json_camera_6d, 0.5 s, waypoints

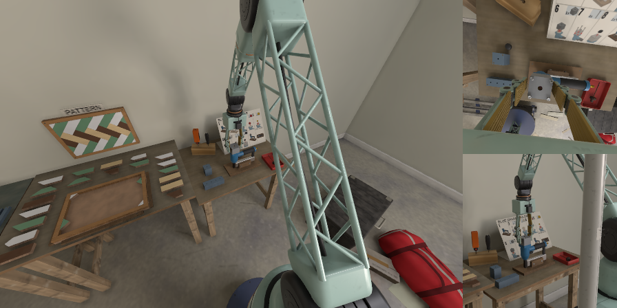R 18 -49 1040, 0 75 66, 90 -29 33, 72. Base. Head -18 41. Camera 867, 0 -75 -66
{"arm": {"position": [0.018, -0.049, 1.040], "rotation": [-0.440, -0.592, 0.676, 0.898, -0.288, 0.332], "gripper": 0.072}, "base": [0.000, 0.000, 0.000], "head": [-0.310, 0.719]}

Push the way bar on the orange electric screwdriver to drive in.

{"arm": {"position": [-0.009, -0.108, 1.014], "rotation": [-0.529, -0.560, 0.638, 0.849, -0.345, 0.401], "gripper": 0.068}, "base": [0.000, 0.000, 0.000], "head": [-0.311, 0.719]}
